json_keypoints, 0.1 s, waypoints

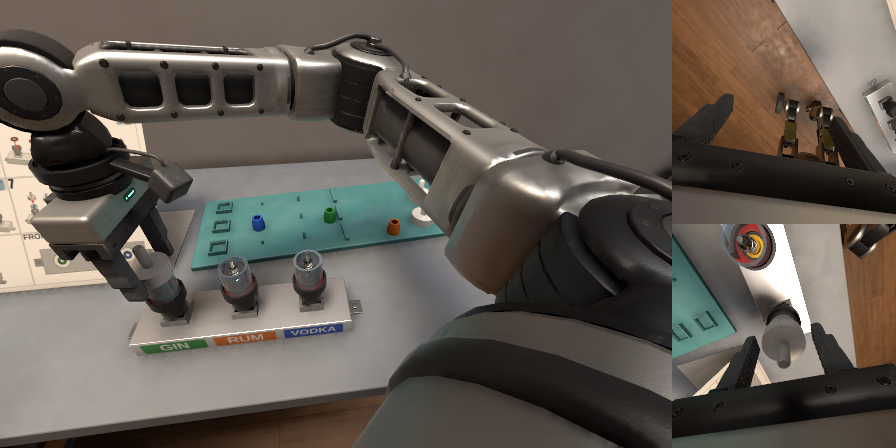R 422 -83 1013, 0 0 -100, -69 72 0, 60. L 452 251 1178, 0 0 -100, 0 -100 0, 110. Base. Head -47 41. Camera 97 -62 1284, 51 -56 -65, -74 -68 0
{"right": {"points": [421.8, -82.9, 1133.2, 449.3, -111.6, 1013.1, 394.0, -53.5, 1013.3]}, "left": {"points": [451.7, 250.8, 1298.5, 451.8, 185.7, 1178.5, 451.7, 315.7, 1178.4]}, "base": [0.0, 0.0, 0.000], "head": [-0.826, 0.709]}

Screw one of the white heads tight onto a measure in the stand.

{"right": {"points": [421.6, -82.5, 1133.6, 443.2, -102.4, 1013.5, 399.8, -62.1, 1013.6]}, "left": {"points": [451.8, 250.8, 1298.4, 451.9, 185.7, 1178.5, 451.8, 315.7, 1178.3]}, "base": [-0.2, 0.1, 0.000], "head": [-0.816, 0.707]}
